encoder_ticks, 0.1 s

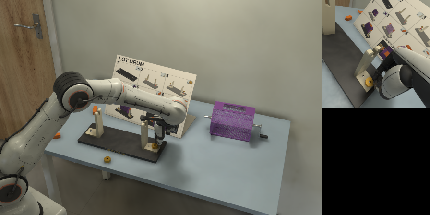R joints 27 39 85 26 64 -105, 677 -159 49, -11 8 -99, 79 61 -4, 0, tips 14 64 169, 25 77 174, 9 62 91, -14 58 81, -31 59 73. Torso joints 414. Base. Camera -356 -853 1116, 68 45 -58, 56 -83 1
2352,2487,3015,2346,2774,856,0,14,64,169,25,77,174,9,62,91,-14,58,81,-31,59,73,414,0,0,2048

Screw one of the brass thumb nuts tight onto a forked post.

2352,2461,3068,2385,2714,908,0,24,82,163,28,51,163,9,63,90,-15,60,80,-30,59,73,414,0,0,2048
